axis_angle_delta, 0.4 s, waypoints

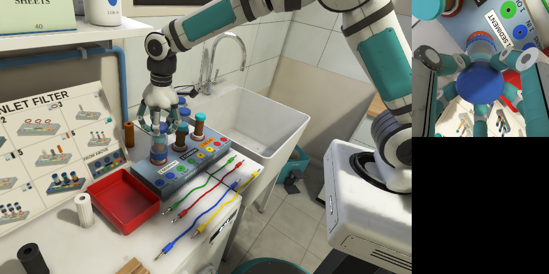R 663 18 177, -1 0 -100, 29 96 0, 48, tips 0 -32 146, 30 -9 146, 19 26 146, -19 26 146, -31 -10 146. Base. Camera 350 576 599, 23 -79 -57, -92 -36 14

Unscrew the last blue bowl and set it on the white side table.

position: -0.2 -0.6 9.7; rotation: -0.01 0.00 -1.00 18.8; gripper: 3.4; thumb: 0.0 2.5 -1.3; index: -3.2 1.0 -1.9; middle: -2.0 -2.6 -1.8; ring: 1.9 -2.9 -1.9; little: 3.4 0.9 -2.0
